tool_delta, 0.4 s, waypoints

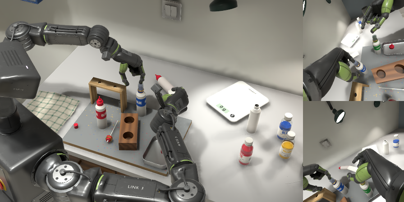R 59 966 1109, -35 45 82, 89 -11 44, 23, tips 15 20 124, 15 74 126, 6 44 74, -10 40 66, -22 39 59. L -63 1004 1214, 8 99 -12, -99 6 -15, 21, tips 15 -21 124, 15 -72 126, 6 -43 74, -10 -40 66, -21 -39 60. Base. Camera 1187, 0 67 74, 100 0 0

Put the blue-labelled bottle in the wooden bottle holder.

R500500500500500500501t500500500i500500500m500500499r500500499l500499499 L503485494496491500499t500500500i501501500m501500499r500500500l500500500 B501500500
